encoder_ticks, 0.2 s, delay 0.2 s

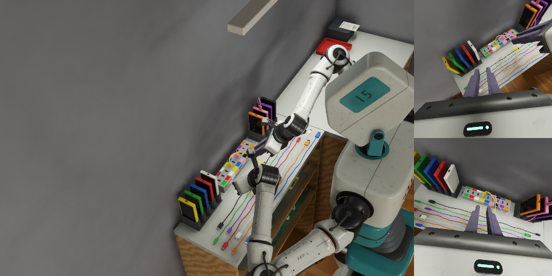R joints 119 12 -105 111 -104 75 93, 484 16 187, 60 5 -80, 15 -99 6, 20. L joints 96 71 -68 135 -93 80 38, 432 209 237, 55 -25 -80, -45 -89 -4, 20. Torso joints 352. Base. Camera -139 1036 1544, 44 -53 -72, -83 -55 -11
3407,2186,854,3315,870,2899,3103,20,3137,2860,1275,3588,985,2954,2485,20,352,0,0,2048

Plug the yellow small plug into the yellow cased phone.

3413,2342,906,3360,1034,2883,2675,20,3201,2664,1219,3611,853,3127,2908,20,351,0,0,2048
